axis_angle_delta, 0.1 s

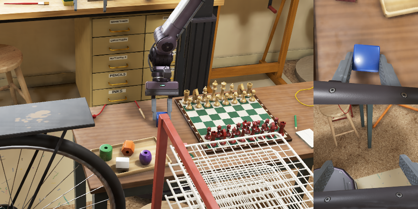R 356 -55 160, 16 72 -67, 98 -19 3, 110. L 237 585 29, 11 56 -82, 98 -20 -1, 39. Camera 764 1963 1062, -29 -78 -56, -95 30 7

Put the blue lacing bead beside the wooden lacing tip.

right position: 0.0 0.0 0.0; rotation: 0.76 -0.65 0.00 0.1
left position: 0.0 0.0 0.0; rotation: 0.77 -0.56 0.29 0.1; gripper: 5.6
